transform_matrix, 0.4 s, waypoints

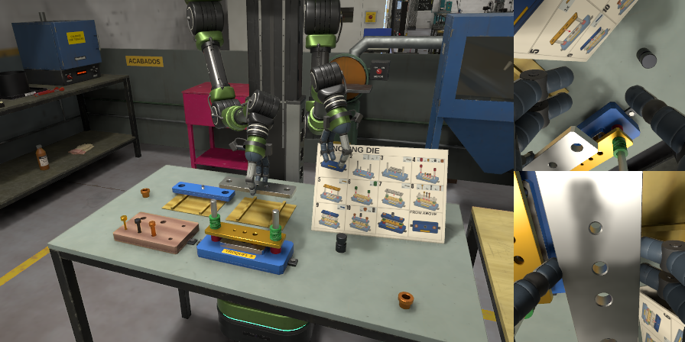R 535 124 1047, -1 -1 -100, -100 3 1, 54, tips 0 -35 144, 12 36 146, -12 36 147. L 462 340 1123, 0 0 -100, 77 64 0, 41, tips 0 29 145, 12 -28 146, -12 -29 147. Base. Camera 1504 453 1540, -87 -29 -40, -31 95 -2
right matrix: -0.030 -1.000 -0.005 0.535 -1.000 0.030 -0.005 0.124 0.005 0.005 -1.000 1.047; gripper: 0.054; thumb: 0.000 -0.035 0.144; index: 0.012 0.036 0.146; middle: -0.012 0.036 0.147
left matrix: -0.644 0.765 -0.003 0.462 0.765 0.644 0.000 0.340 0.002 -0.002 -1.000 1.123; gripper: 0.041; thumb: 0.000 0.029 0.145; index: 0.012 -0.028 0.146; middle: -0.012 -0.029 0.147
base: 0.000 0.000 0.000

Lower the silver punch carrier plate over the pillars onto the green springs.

right matrix: -0.042 -0.999 0.002 0.643 -0.999 0.042 -0.003 0.124 0.003 -0.002 -1.000 1.081; gripper: 0.039; thumb: 0.000 -0.002 0.133; index: 0.012 0.009 0.139; middle: -0.012 0.008 0.139
left matrix: -0.644 0.765 -0.002 0.462 0.765 0.644 0.000 0.340 0.002 -0.002 -1.000 1.123
